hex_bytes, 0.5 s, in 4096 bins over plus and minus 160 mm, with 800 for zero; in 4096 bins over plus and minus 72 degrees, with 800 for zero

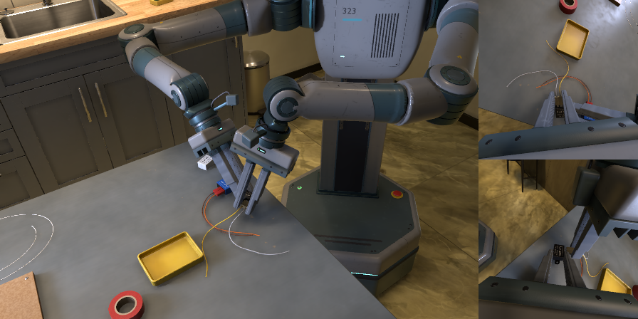R -37 640 726, 42 77 -49, -46 -29 -84, 27. L -36 632 674, -35 93 -11, -84 -26 47, 19. Camera 679, -5 60 80, 100 8 0

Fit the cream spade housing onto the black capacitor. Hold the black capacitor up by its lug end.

7FE81480C7EE7FE805FF47CE7E18048037EE793FF3
